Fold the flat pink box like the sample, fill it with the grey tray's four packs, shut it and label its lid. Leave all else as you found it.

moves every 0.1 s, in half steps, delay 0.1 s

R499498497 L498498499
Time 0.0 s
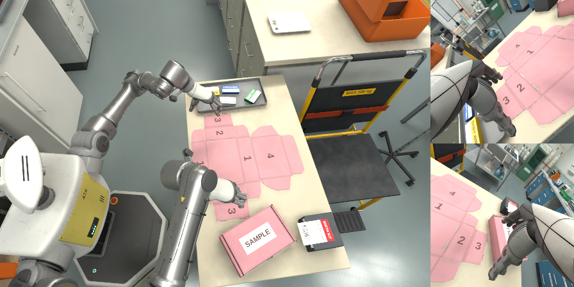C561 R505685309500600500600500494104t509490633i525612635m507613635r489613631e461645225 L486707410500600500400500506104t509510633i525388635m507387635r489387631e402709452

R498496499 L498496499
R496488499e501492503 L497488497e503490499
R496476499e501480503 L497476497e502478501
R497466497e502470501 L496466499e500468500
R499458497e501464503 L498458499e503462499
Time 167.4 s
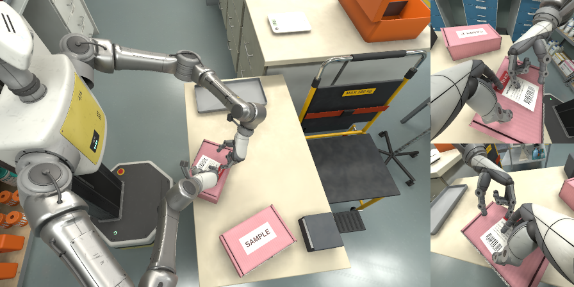C561 R487717347474571566596525510030t513518634i517582635m507547580r490544572e462645229 L505716358436577502476478594034t513484634i516415636m506453580r489456571e469669439

R483504511
R472502517499500508500i499502501e514500514
R464504523498500510500e519500518 Li494477497
R461504524498500510500i498501501
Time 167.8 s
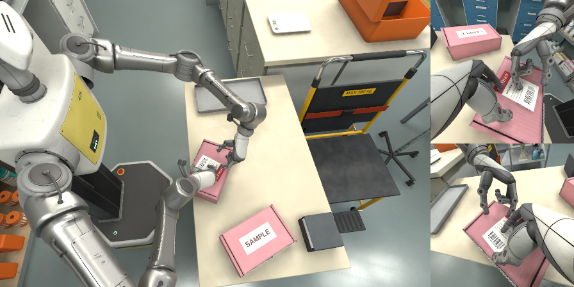C561 R484716348473571566596527510031t513518634i517584635m507547580r490544572e463645230 L505716358436577502476478594034t513484634i516415636m506453580r489456571e469669439

R464504521498500510500
R478508513
R488512508i499501500 L498514499504500500500i494477498
R498512506 L499514502
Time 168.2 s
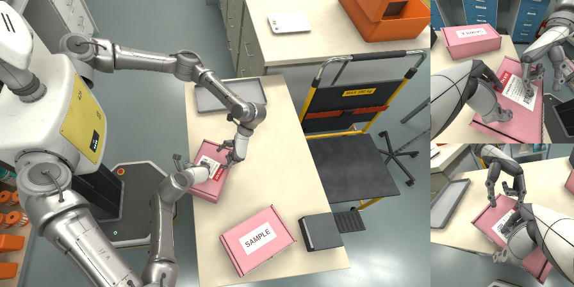C561 R478716352470570565594531510031t513518634i516583636m507547580r490544572e465647233 L505717358436577502476478594034t513484634i516414635m506453580r489456571e468669439

R503510508 L505514504
R516508515i498504500 L519516512
R529508520i498506500 L531516520
R543506527i498509500 L544516530
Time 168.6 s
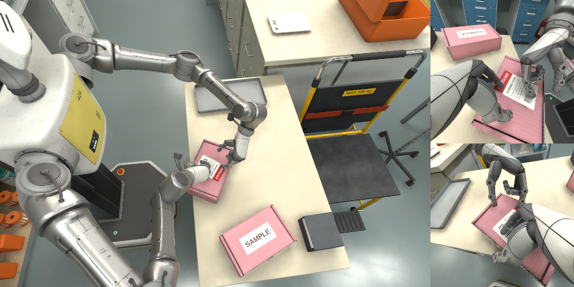C561 R479717353470570565594532510028t513518634i517578635m507547580r490544572e466647235 L506716358436577502477478595036t513484634i518412636m506453580r489456571e469669438

R551504530i498512500e531486535 L552516533i493484497
R554504533i498513501e533486538 L555516536i490491497
R550506532i499513501e529492537 L550516536i489497498
R541506528i499514501e524496533 L542514531i488503499
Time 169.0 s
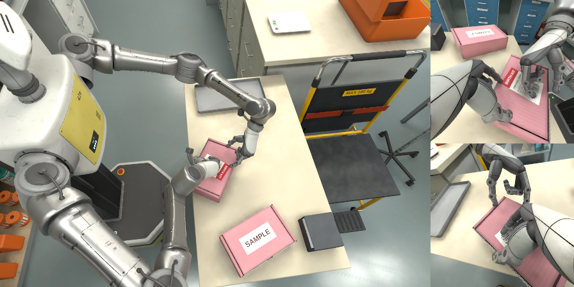C561 R489717359469569565594532510028t513518634i516578634m507547580r490544572e472645241 L516717364436576501477480595043t513484634i521397635m506453580r489456571e471666433

R533504521i498515501e518498526 L532510523i494511501
R517504513i498516501e511502517 L515498512i502515501
R502504505500500500500i497518501e505502508 Li503513501
Ri497518501 Li503509500
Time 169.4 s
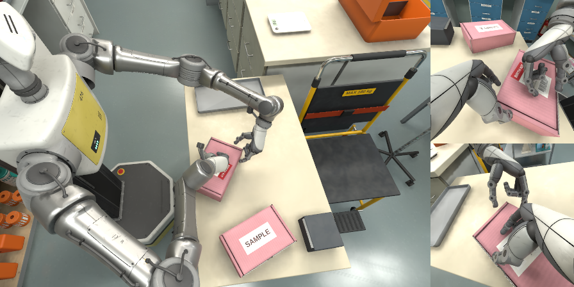C561 R496717363469569565594532511028t513518634i517579635m507547580r490544572e476644246 L524719369435576503476476594038t513484634i513407635m506453580r489456571e473663427

Ri497518500 Li503508500
Li503509500
Ri498518500 L497498503i503510500
Li503510500
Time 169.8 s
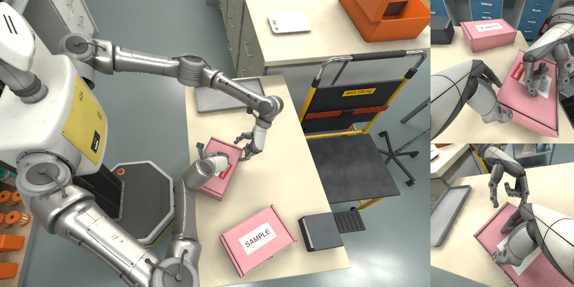C561 R496717363469569566594532511029t513518634i516581635m507547580r490544572e476644246 L524719368436577503476476594037t513484634i515408635m506453580r489456571e473663427

Ri497518500 Li503511500
Ri497518499 Li503511500
Li503512500
Ri496519499 Li503512500
Li503513500
